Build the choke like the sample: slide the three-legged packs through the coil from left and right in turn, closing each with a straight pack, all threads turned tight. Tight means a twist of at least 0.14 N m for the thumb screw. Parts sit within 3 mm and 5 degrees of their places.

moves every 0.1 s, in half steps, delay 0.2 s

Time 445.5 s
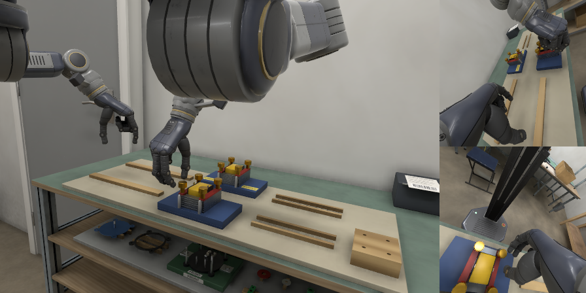C513 R476558410514598515433520429025t515526625i524567626m506566625r490540566l479539559e540477379 L427546456500600499402500479046t515495625i515412626m507457574r490460566l478461560e341499404

R538500496
R521500518
R503500532
R481498537
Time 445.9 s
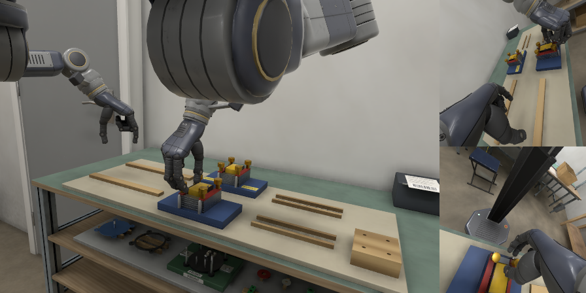C513 R485557405514598515433521429026t515526625i524567626m506567625r490540566l479539559e547475372 L427546455500600500402500479046t515495625i515412626m507457574r490460566l478461560e341499404

R461500546e459508533
R451502540m497490498
R457502521m498488497
R476502492i497491499m499497499
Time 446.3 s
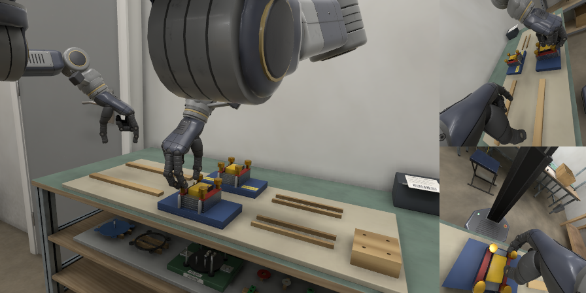C513 R482557410514598513434519428033t515526625i525571626m508576627r490540566l479539559e542477377 L428545454500600500402500479046t515495625i515412626m507457574r490460566l478461560e341499404

R497500463i499496499m500501500
R522498452i500499500e527486479
R539496454e536484470
R542498473e534490471
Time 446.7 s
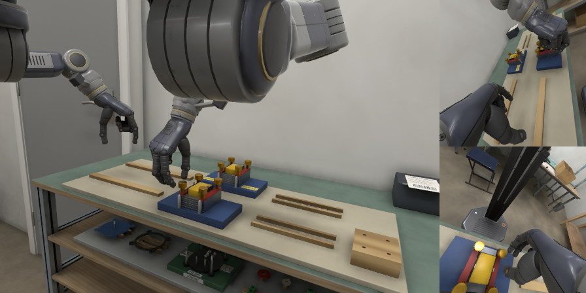C513 R476558410514598515433520429025t515526625i523567625m506566625r490540566l479539559e540477379 L427546456500600499402500479046t515495625i515412626m507457574r490460566l478461560e341499404

R537500494
R523500517
R503500532
R480500540
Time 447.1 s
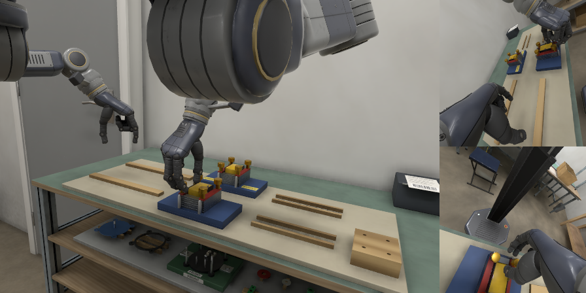C513 R484557404514598515433521429026t515526625i524567626m506567625r490540566l479539559e547475372 L427545455500600500402500479046t515495625i515412626m507457574r490460566l478461560e341499404

R461500546e459508533
R451502540m496491499
R456502523m498488498
R474502493i497491498m500496499
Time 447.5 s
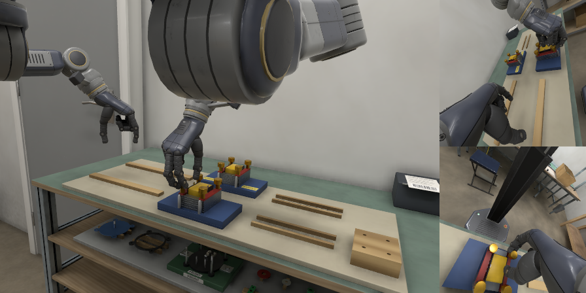C513 R482557410514598513434519428032t515526625i525570626m508576627r490540566l479539559e542477377 L428545454500600500402500479046t515495625i515412626m507457574r490460566l478461560e341499404

R497500463m501500500
R522498452i500499500e530482475
R538496453i501501501m500502501
R542498473
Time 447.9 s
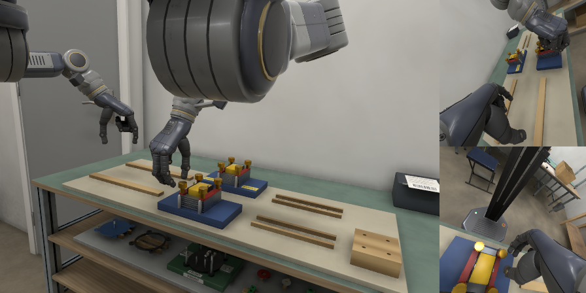C513 R476558410514598515433520429025t515526625i523566625m506566625r490540566l479539559e540477379 L427546456500600499402500479046t515495625i515412626m507457574r490460566l478461560e341499404

R538500496i500501500
R523500517
R503500532
R479500538e468508528
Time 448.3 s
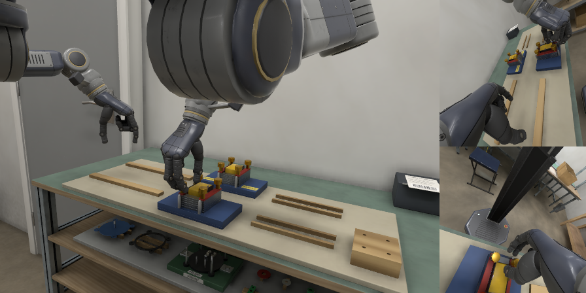C513 R485557405514598515433521429026t515526625i524567626m506567626r490540566l479539559e547475372 L427545455500600500402500479046t515495625i515412626m507457574r490460566l478461560e341499404

R461500546m498496499e457506534
R453502539m497490498e460506530
R457502521i498496499m498488497
R476502492i498490499m500497499
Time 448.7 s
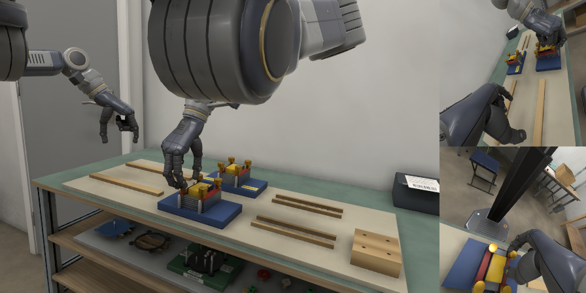C513 R482557410514598513434519428033t515526625i525571626m507576627r490540566l479539559e541477377 L428545454500600500402500479046t515495625i515412626m507457574r490460566l478461560e341499404

R497500463i499496499m500501500
R522496452i500499500
R539496454i500501500e538486469
R544500472e531488472
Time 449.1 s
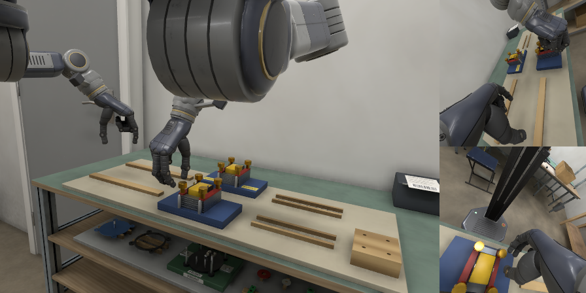C513 R476558410514598515433520429025t515526625i523566625m506566625r490540566l479539559e539477379 L427546456500600499402500479046t515495625i515412626m507457574r490460566l478461560e341499404

R539500493
R523500517
R502500533
R479500538
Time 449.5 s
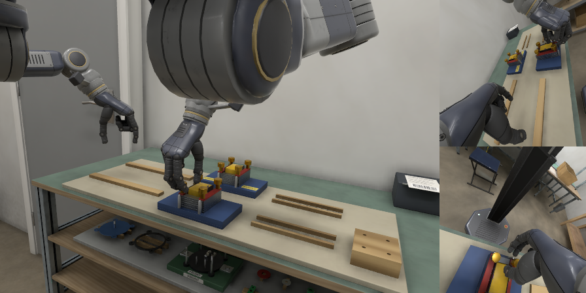C513 R485557404514598515433521429026t515526625i523567625m506567625r490540566l479539559e547475372 L427545455500600500402500479046t515495625i515412626m507457574r490460566l478461560e341499404

R461500546e460508532
R447502541m497492499
R454502524m498488498
R473502496i497491499m499496499
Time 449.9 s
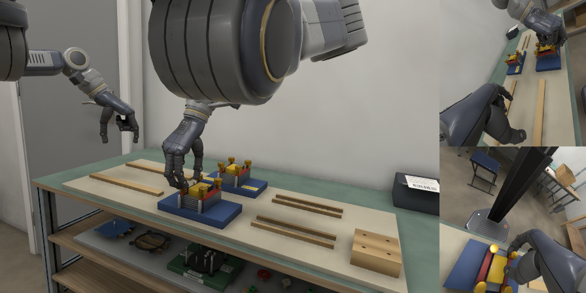C513 R482557410514598513434519428032t515526625i525569626m508577627r490540566l479539559e542477377 L428545454500600500402500479046t515495625i515412626m507457574r490460566l478461560e341499404

R494500467m500501500
R504498469i500499500
Ri501501500
R498498496
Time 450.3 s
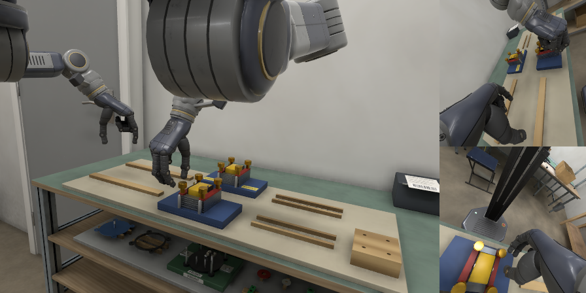C513 R475558411514598514433520428025t515526625i523566625m506566625r490540566l479539559e539477379 L427546456500600499402500479046t515495625i515412626m507457574r490460566l478461560e341499404

hold
hold
hold
hold
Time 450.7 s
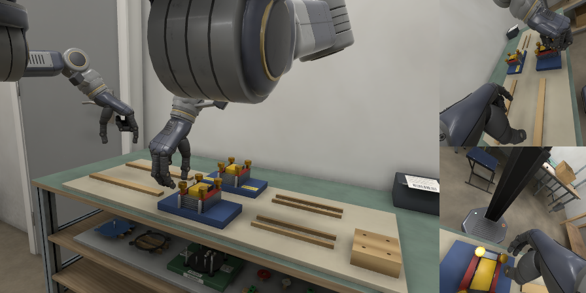C513 R476557409514598515433521429026t515526625i524567625m506567625r490540566l479539559e540477378 L427546455500600500402500479046t515495625i515412626m507457574r490460566l478461560e341499404

R503498494
R503498496
hold
hold
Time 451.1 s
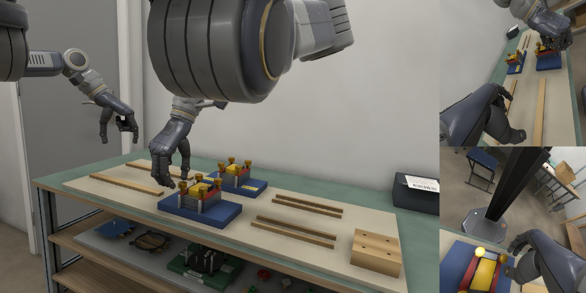C513 R476557409514598515433520429026t515526625i524567625m506567625r490540566l479539559e540477378 L427546455500600500402500479046t515495625i515412626m507457574r490460566l478461560e341499404

hold
R520500478e517486484
R541500462
R546498471
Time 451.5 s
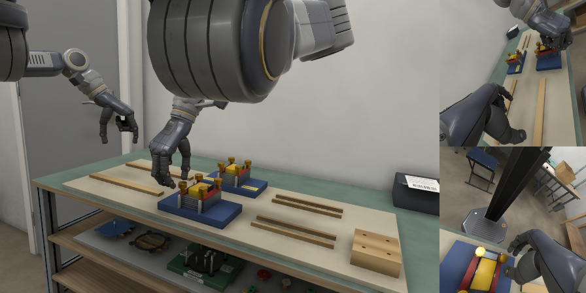C513 R476557408514598515433520429026t515526625i524567625m506567625r490540566l479539559e540477378 L427546455500600500402500479046t515495625i515412626m507457574r490460566l478461560e341499404

R539498493
R525500516
R503500532e485506515
R479500538e468506528
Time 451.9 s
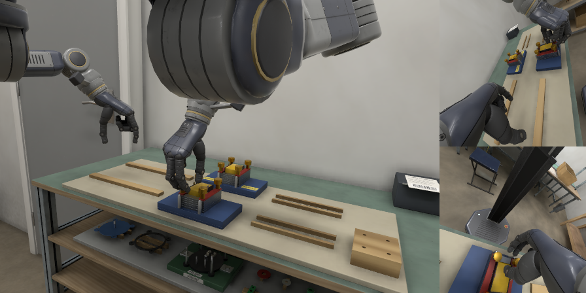C513 R485557405514598515433521429026t515526625i524567625m506568625r490540566l479539559e547475372 L428545455500600500402500479046t515495625i515412626m507457574r490460566l478461560e341499404

R460500544e460514535
R444500539m497495500e460514532
R443502528m494489499e467508524
R473502496m497489498e499492498
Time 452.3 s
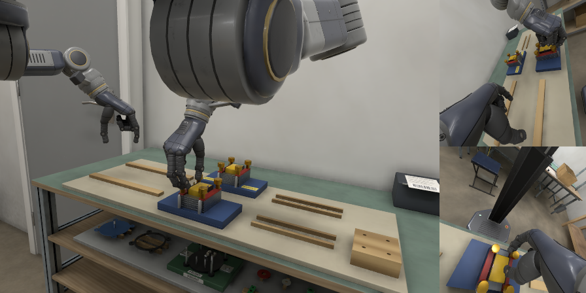C513 R482557410514598513434519427032t515526625i525568626m510578627r490540566l479539559e542477376 L429545454500600500402500479046t515495625i515412626m507457574r490460566l478461560e342499404

R510500463i498494499m499498499
R519498463i499499500m500502500
hold
R501498493
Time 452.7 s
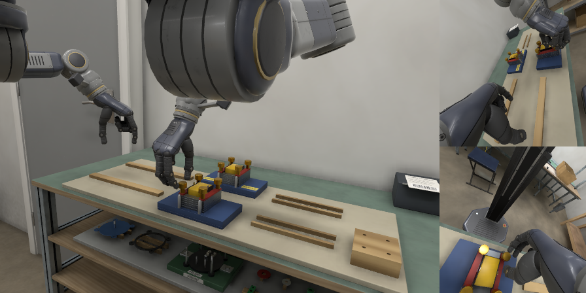C513 R478558409514598515433521428025t515526625i524567625m506565625r490540566l479539559e541476377 L427546456500600499402500479046t515495625i515412626m507457574r490460566l478461560e341499404

hold
R498500501498500501500t500502500i500499500m500499500
R503502501490500507500t500501500
R504504500485500515500
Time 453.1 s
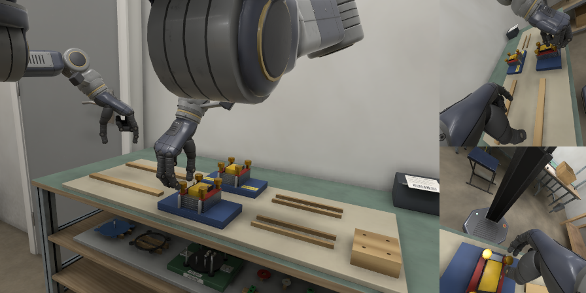C513 R479557407514598515433520429026t515526625i523567626m506567625r490540566l479539559e542476376 L427546455500600500402500479046t515495625i515412626m507457574r490460566l478461560e341499404

R507506501483500518500
R505506502482494517500
R502504499487462509500e468524526
R499502498496428502500t500504500i500496500m500497500
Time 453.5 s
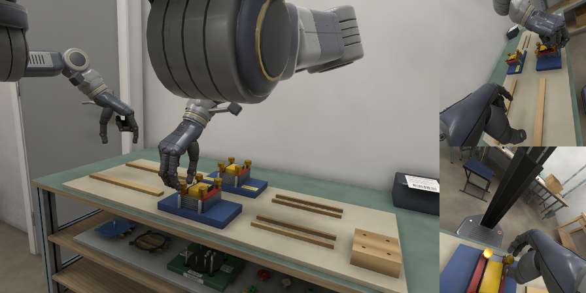C513 R480559408503600503432504427024t515527625i523566626m506566625r490540566l479539559e544482376 L427546455500600500402500479046t515495625i515412626m507457574r490460566l478461560e341499404

R499500498500412500500t501507498i500496499m500497499r500500499e431502541
R499498498500416500500t500503500i500497500m500497500r501500500
R501498497500450500500t500499500i500495500m500495500
R500498496500484500500i500496500
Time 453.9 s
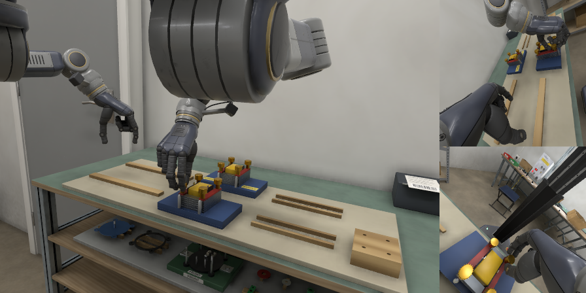C513 R479559408500600500479500402018t516531624i523563625m506564625r490540566l479539559e534486383 L427546455500600500402500479046t515495625i515412626m507457574r490460566l478461560e341499404

Ri500495500m500495500r499500500
R501500497502502499500i500500499m500495500
Ri500501500m500498500
R502500499502504499500t501513497i499493498m500495498r500500499l500500499
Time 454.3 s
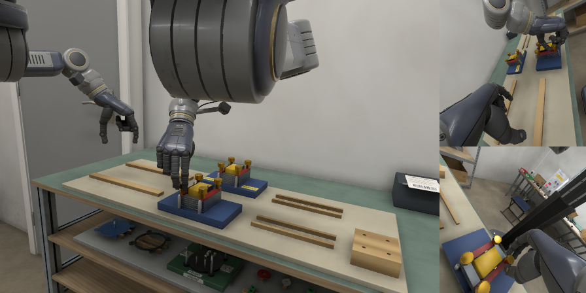C513 R479559407500600499494499400016t515529624i524559626m506559625r490540566l479539559e529486385 L427545455500600500402500479046t515495625i515412626m507457574r490460566l478461560e341499404

R502500499500514500500t502523492i498488496m500491494r500500497l500500497e505496497
R501498497500526500500t502520493m500491495
R501498497500530500500t503522492i498488496m499489495r500500497l501500497
R501498497500530500500m499489495r500500497
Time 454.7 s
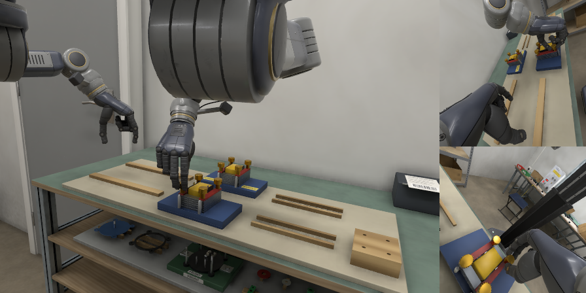C513 R479559408500600500485500401012t515532624i524559625m507558625r490540564l479540557e530485385 L427546455500600500402500479046t515495625i515412626m507457574r490460566l478461560e341499404

R501498497500530500500i498489496l501501498e519500490
R501498497501532502500t506525491i497488495m499488494r500500497l500500498
R501498497501532502500t507528488i497486494m499486492l500500498
R501498497500530500500t508531486i497485493m499484491r500501497l500500498e520496487
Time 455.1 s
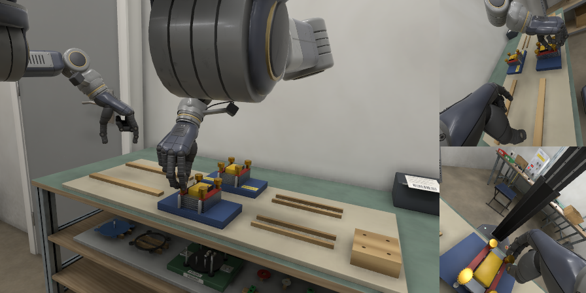C513 R479559408500600499463500407011t512532624i524557625m506558625r490540561l479540555e535486383 L427546455500600500402500479046t515495625i515412626m507457574r490460566l478461560e341499404

R501498497500530500500l500501498
R501498497502530499500t510530487i496486494
R500498496500530500500r500501499l500501499
R500498496500532500500e521496484
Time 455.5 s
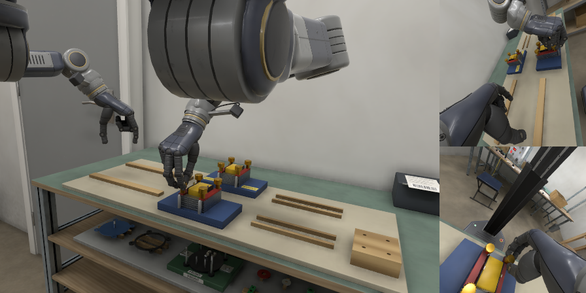C513 R479559408500600499442500419009t511533623i526556625m506558625r490540558l478541552e540485379 L427546455500600500402500479046t515495625i515412626m507457574r490460566l478461560e341499404

R500498496501532502500t512530487r500501499l500501499
R500498496501530502500
R500498496500530500500
R500498496500530500500t513531486i496486494r499502499e517490484
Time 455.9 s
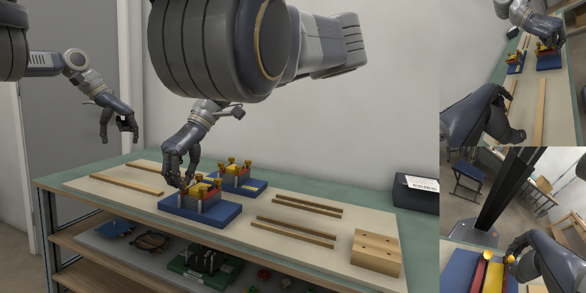C513 R479559408500600500424500435009t511533623i525556625m506558625r490541557l478542551e545485376 L427546455500600500402500479046t515495625i515412626m507457574r490460566l478461560e341499404

R500498496500530500500
R500498496502530499500
R500498496502518499500t514531486i495485493
R502498495500506500500
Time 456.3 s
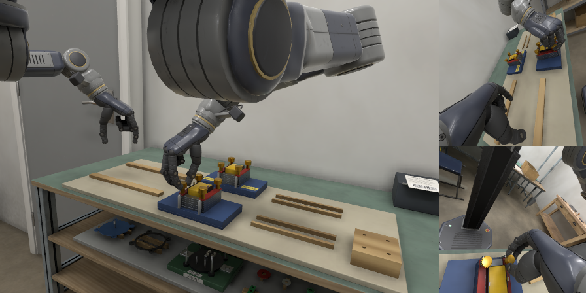C513 R479559408500600499411500454010t512533623i525556625m506558625r490543556l478542551e550483372 L427546455500600500402500479046t515495625i515412626m507457574r490460566l478461560e341499404

hold
hold
Rt507517495i499492497m500492497
R501498497500498500500t500501500i501500500m500499500
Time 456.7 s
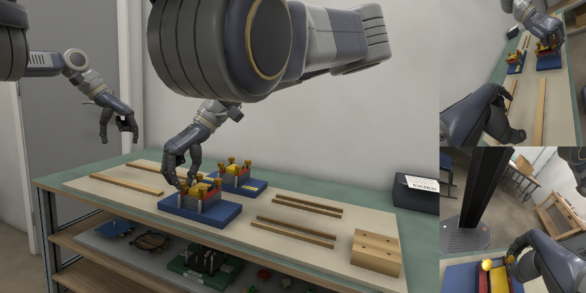C513 R479559408500600499409500459010t512532624i523557625m506558625r489543556l478542551e551483370 L427546455500600500402500479046t515495625i515412626m507457574r490460566l478461560e341499404

Rt500499500i500501500m500501500
R501500497500496500500t500498500i499503500m500503500
R501500497502462499500t501497500i499504500m500504500e475508525
R501500497503424501500t502496500i500506500m500506500r500499502l500499501e446512549
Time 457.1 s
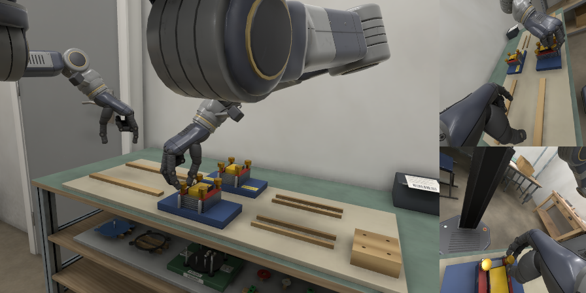C513 R479559408500600499410500457014t511530624i524559625m506559625r489543556l478542551e551483370 L427546455500600500402500479046t515495625i515412626m507457574r490460566l478461560e341499404

R500500500500410500500t503496500i500505500m500505500r501496504l501497503
R500498500500408500500t503502500i501500500m500499500r501497510l501497509e428512552
R501498497500406500500t502508499i500496499m500495499r500499508l501499507e425502546
R503498496499414498500t502516497i499492499m500492498r500501502l500501502
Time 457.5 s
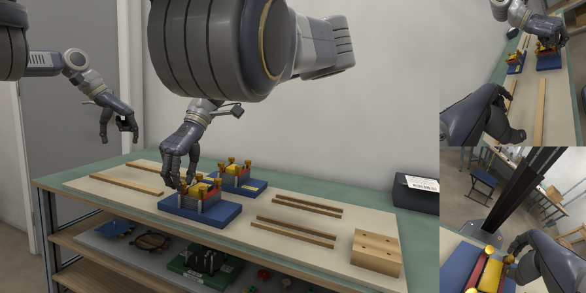C513 R479559408500600500446500416024t514526624i523565625m506566625r490540559l478540553e542485378 L427546455500600500402500479046t515495625i515412626m507457574r490460566l478461560e341499404

R500500496499448498500t500503500i500496500m500495500r500501502l500500501
R500500496i500501500m500501500
Rt500513496i499496498m500496498r499500500l501500500
Rt501526490i498490496m500490495r500500497l501500497
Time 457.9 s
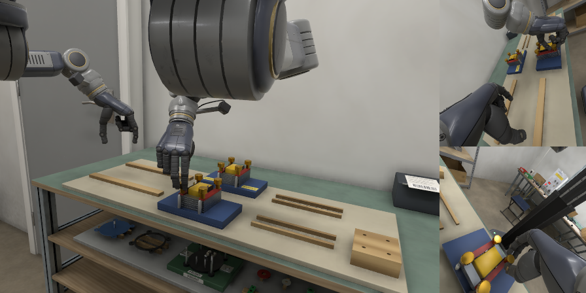C513 R479559408500600499494499400014t516531624i524561625m506559625r490540565l478539558e529486385 L427546455500600500402500479046t515495625i515412626m507457574r490460566l478461560e341499404

Rt503531486i498487495m499487494
R500500496500504500500r500500497l501500497
R500498496500516500500t503530487i498486495m499486494r500500497e507498496
R500498496501526502500l500500498
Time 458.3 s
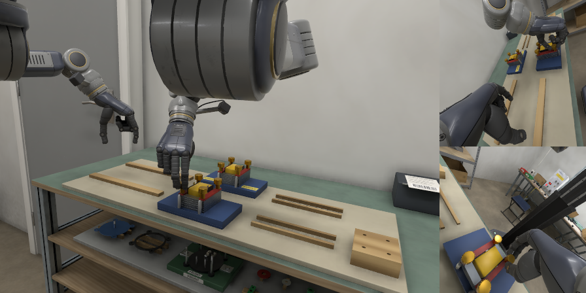C513 R479559408501600500493500400011t516534623i523560624m506559624r490540563l479539556e529486386 L427546455500600500402500479046t515495625i515412626m507457574r490460566l478461560e341499404

R499498494501530502500r500500497l500500498
R499500494500532500500l500501498e519498490
R500500496500532500500
R500498496500532500500t507531486r500501498l500501499
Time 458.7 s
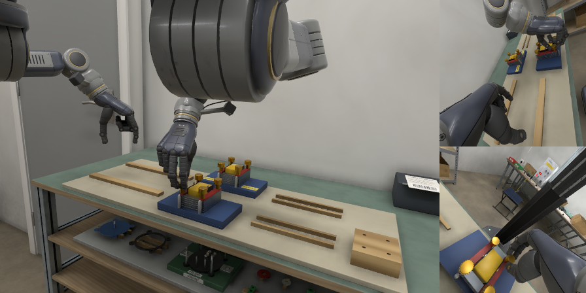C513 R480559408500600500475500403010t513533623i524559624m505559624r490540560l479539553e533486384 L427546455500600500402500479046t515495625i515412626m507457574r490460566l478461560e341499404

R497500495500532500500
R498500496501532502500
R498498496501532502500i498489495m500486492r499501499l500501499e522496486
R498500496500532500500
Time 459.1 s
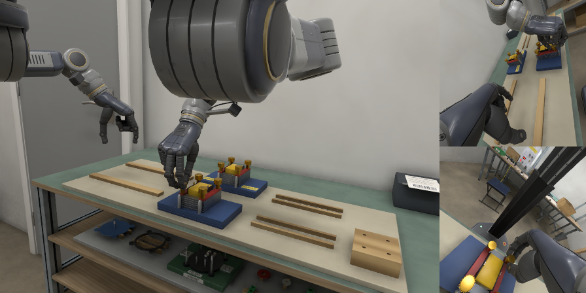C513 R480559408501600500452500412010t511534623i524558624m505559625r490541558l479541552e538486381 L427546455500600500402500479046t515495625i515412626m507457574r490460566l478461560e341499404

R498500496500532500500t511530486m500484492r500501499
R498498496500532500500
R498498496500532500500t514530486i497491496r500501499e524496481
R498498496501532502500
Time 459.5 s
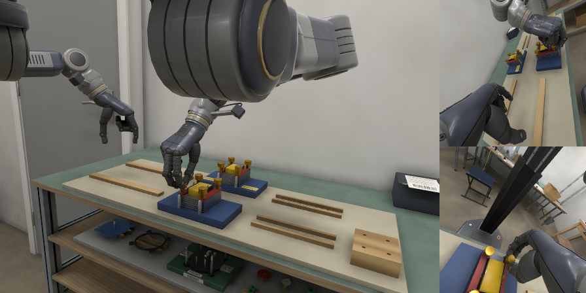C513 R480559408500600499433500426009t509534623i524556623m508560625r490542557l478541551e543485378 L427546455500600500402500479046t515495625i515412626m507457574r490460566l478461560e341499404

R498498496503532501500t516530486m497482491
R498498496502532499500e521488480
R498498496500532500500t517531485i497490496
R501498497500530500500
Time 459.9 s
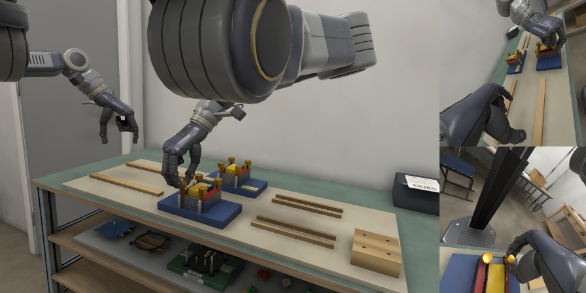C513 R479559408500600500418500443010t508534623i524557623m510560625r490543556l478541551e548485373 L427546455500600500402500479046t515495625i515412626m507457574r490460566l478461560e341499404

R503498496500520500500t519532485
Rm494482491
Rt521532485
hold
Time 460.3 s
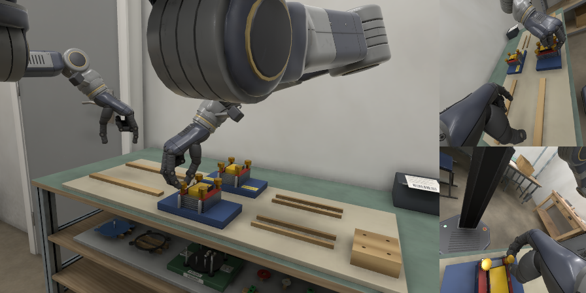C513 R479559408500600500409500458010t508534623i523558624m510560625r490543556l478541551e551483370 L427546455500600500402500479046t515495625i515412626m507457574r490460566l478461560e341499404

R500498496i497485494m502494497
Rt519530484i497483493m503501501
Rt519530484i496481492m502503501
Rm501500500
